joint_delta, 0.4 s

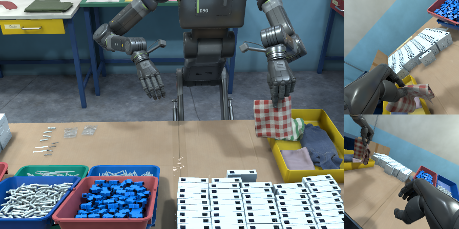R joints 1 52 -9 124 41 -43 28, 449 -240 146, 31 32 -90, 91 16 38, 32, tips 15 23 124, 21 70 125, 4 71 125, -13 71 122, -28 73 109. L joints 54 14 -35 84 14 -81 31, 642 129 206, 18 4 -98, -98 2 -17, 0, tips 14 -37 125, 17 -52 126, 6 -45 63, -10 -43 56, -22 -42 51. Torso joints 299. Base. Camera 1644 -238 808, -85 3 -53, 4 100 -1

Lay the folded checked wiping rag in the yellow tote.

R500500500500500500500501t500500500i500500500m500500500r500500500l500500500 L506533521463527537453501t502481493i503517493m500500500r500500500l500500500 B500500500
